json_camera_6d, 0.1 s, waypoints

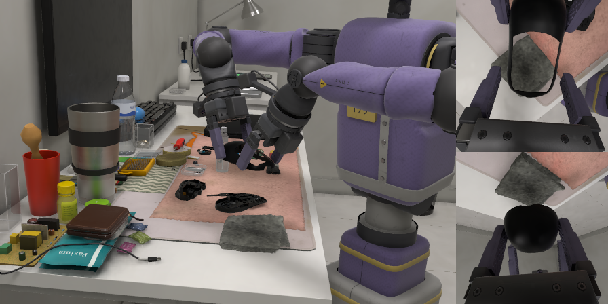R 13 -5 923, 21 98 -4, 77 -14 62, 58. L 56 12 872, -36 69 62, 78 -14 61, 68. Camera 1145, 4 -96 -27
{"right": {"position": [0.013, -0.005, 0.923], "rotation": [-0.597, 0.163, 0.785, 0.774, -0.141, 0.618], "gripper": 0.058}, "left": {"position": [0.056, 0.012, 0.872], "rotation": [-0.508, -0.707, 0.492, 0.781, -0.137, 0.609], "gripper": 0.068}}

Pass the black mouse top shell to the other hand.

{"right": {"position": [0.013, -0.005, 0.923], "rotation": [-0.597, 0.163, 0.785, 0.774, -0.141, 0.618], "gripper": 0.057}, "left": {"position": [0.055, 0.013, 0.872], "rotation": [-0.508, -0.707, 0.491, 0.780, -0.137, 0.610], "gripper": 0.068}}
